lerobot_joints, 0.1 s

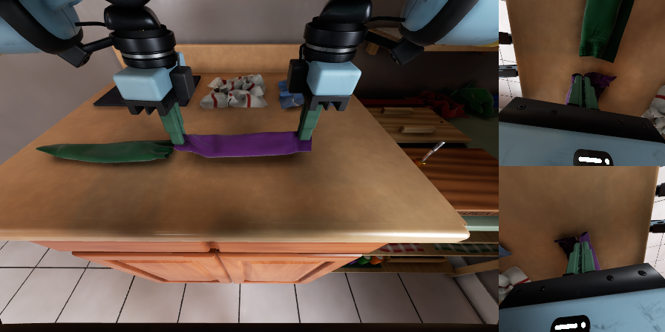R joints 153 28 -94 98 116 -96 -17, 486 -101 971, 0 0 -100, -100 2 0, 2. L joints 153 32 -95 101 115 -98 -22, 482 132 965, -2 3 -100, 100 -3 -3, 3. Torso joints 261. Base. Head 0 49. Camera 235 0 1159, 66 0 -75, 0 -100 0
{"right_j1.pos": 153.4, "right_j2.pos": 27.7, "right_j3.pos": -93.9, "right_j4.pos": 98.5, "right_j5.pos": 115.6, "right_j6.pos": -95.5, "right_j7.pos": -17.5, "right_grip.pos": 2, "left_j1.pos": 153.1, "left_j2.pos": 31.7, "left_j3.pos": -94.5, "left_j4.pos": 101.0, "left_j5.pos": 115.2, "left_j6.pos": -97.6, "left_j7.pos": -22.3, "left_grip.pos": 3, "t1.pos": 261.1, "forward.pos": 0.0, "left.pos": 0.0, "turn_left.pos": 0.0, "pan.pos": 0.0, "tilt.pos": 48.6}

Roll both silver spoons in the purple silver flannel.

{"right_j1.pos": 153.5, "right_j2.pos": 27.7, "right_j3.pos": -93.8, "right_j4.pos": 98.5, "right_j5.pos": 115.8, "right_j6.pos": -95.7, "right_j7.pos": -17.3, "right_grip.pos": 0, "left_j1.pos": 153.9, "left_j2.pos": 31.6, "left_j3.pos": -95.3, "left_j4.pos": 100.9, "left_j5.pos": 115.8, "left_j6.pos": -97.2, "left_j7.pos": -22.6, "left_grip.pos": 1, "t1.pos": 261.4, "forward.pos": 0.0, "left.pos": -0.1, "turn_left.pos": 0.0, "pan.pos": 0.2, "tilt.pos": 48.6}
